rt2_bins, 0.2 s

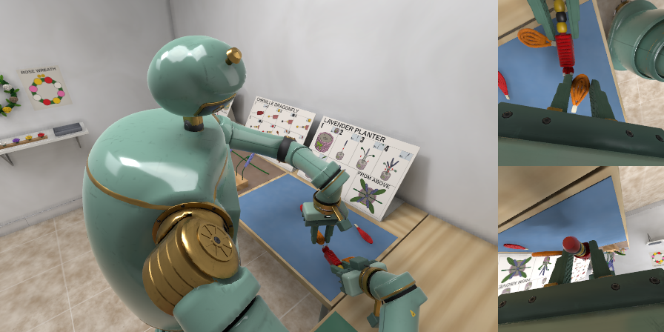R 431 -50 66, -14 79 -60, -98 -19 -1, 26. L 394 16 119, 1 2 -100, -99 10 -1, 28. Base. Camera 126 -487 688, 11 85 -51, 99 -14 -2

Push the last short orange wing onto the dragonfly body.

0 128 128 128 128 128 128 197 115 112 125 129 130 67 253 128 128 128
